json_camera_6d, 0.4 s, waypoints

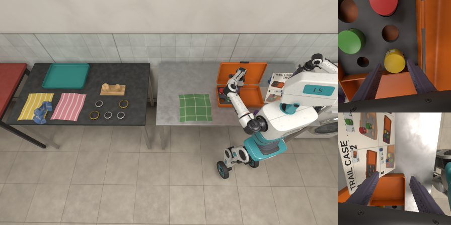R 1005 -249 1503, -7 47 88, -18 86 -47, 74. L 651 -223 1774, 15 48 86, 1 -88 48, 60. Base. Camera 1530, -1 -48 -87
{"right": {"position": [1.005, -0.249, 1.503], "rotation": [0.980, 0.197, -0.022, -0.184, 0.861, -0.475], "gripper": 0.074}, "left": {"position": [0.651, -0.223, 1.774], "rotation": [-0.989, 0.062, 0.138, 0.012, -0.876, 0.483], "gripper": 0.060}, "base": [0.000, 0.000, 0.000]}

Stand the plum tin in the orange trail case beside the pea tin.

{"right": {"position": [1.006, -0.249, 1.503], "rotation": [0.980, 0.197, -0.022, -0.184, 0.861, -0.474], "gripper": 0.074}, "left": {"position": [0.684, -0.185, 1.720], "rotation": [-0.982, -0.021, 0.190, 0.112, -0.869, 0.482], "gripper": 0.068}, "base": [0.000, 0.000, 0.000]}
